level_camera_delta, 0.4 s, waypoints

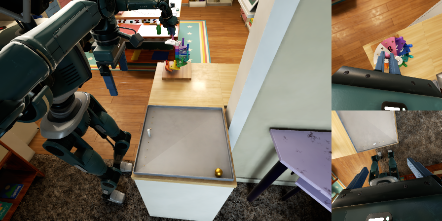R -157 332 443, 0 100 0, -10 0 -100, 110. L 21 522 1170, 23 93 27, 76 0 -65, 12. Base. Camera 801, -3 74 68, 100 4 0

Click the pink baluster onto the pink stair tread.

R500500500 L517504523501490500488 B500500500
